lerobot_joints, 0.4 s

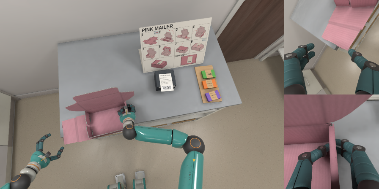R joints 72 46 -74 103 -152 70 -9, 585 -109 888, 71 3 -70, 5 -100 1, 3, tips 0 -9 142, 12 12 145, -12 12 145. L joints 65 99 -82 132 -150 29 -67, 447 303 929, 67 -26 -69, -71 -48 -51, 86, tips 0 52 146, 12 -51 147, -12 -51 147. Torso joints 481. Base. Camera 341 -154 1852, 30 -7 -95, -18 -98 1
{"right_j1.pos": 72.0, "right_j2.pos": 45.8, "right_j3.pos": -73.6, "right_j4.pos": 103.2, "right_j5.pos": -151.6, "right_j6.pos": 70.1, "right_j7.pos": -9.3, "right_grip.pos": 3, "right_thumb_x.pos": 0.0, "right_thumb_y.pos": -8.6, "right_thumb_z.pos": 141.9, "right_index_x.pos": 11.5, "right_index_y.pos": 11.8, "right_index_z.pos": 145.0, "right_middle_x.pos": -11.5, "right_middle_y.pos": 11.9, "right_middle_z.pos": 145.0, "left_j1.pos": 65.2, "left_j2.pos": 98.6, "left_j3.pos": -82.4, "left_j4.pos": 132.2, "left_j5.pos": -149.5, "left_j6.pos": 28.9, "left_j7.pos": -67.0, "left_grip.pos": 68, "left_thumb_x.pos": 0.0, "left_thumb_y.pos": 52.2, "left_thumb_z.pos": 145.7, "left_index_x.pos": 11.5, "left_index_y.pos": -51.0, "left_index_z.pos": 146.5, "left_middle_x.pos": -11.5, "left_middle_y.pos": -51.4, "left_middle_z.pos": 146.6, "t1.pos": 481.4, "forward.pos": 0.0, "left.pos": 0.0, "turn_left.pos": 0.0}

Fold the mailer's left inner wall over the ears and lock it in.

{"right_j1.pos": 71.1, "right_j2.pos": 45.6, "right_j3.pos": -74.2, "right_j4.pos": 103.1, "right_j5.pos": -154.2, "right_j6.pos": 69.6, "right_j7.pos": -8.1, "right_grip.pos": 0, "right_thumb_x.pos": 0.0, "right_thumb_y.pos": 9.8, "right_thumb_z.pos": 130.9, "right_index_x.pos": 11.5, "right_index_y.pos": -5.7, "right_index_z.pos": 136.9, "right_middle_x.pos": -11.5, "right_middle_y.pos": -6.5, "right_middle_z.pos": 136.6, "left_j1.pos": 60.0, "left_j2.pos": 95.3, "left_j3.pos": -81.0, "left_j4.pos": 130.8, "left_j5.pos": -157.8, "left_j6.pos": 29.9, "left_j7.pos": -61.3, "left_grip.pos": 69, "left_thumb_x.pos": 0.0, "left_thumb_y.pos": 52.0, "left_thumb_z.pos": 145.6, "left_index_x.pos": 11.5, "left_index_y.pos": -51.4, "left_index_z.pos": 146.5, "left_middle_x.pos": -11.5, "left_middle_y.pos": -51.6, "left_middle_z.pos": 146.3, "t1.pos": 480.6, "forward.pos": -0.1, "left.pos": 0.1, "turn_left.pos": 0.0}
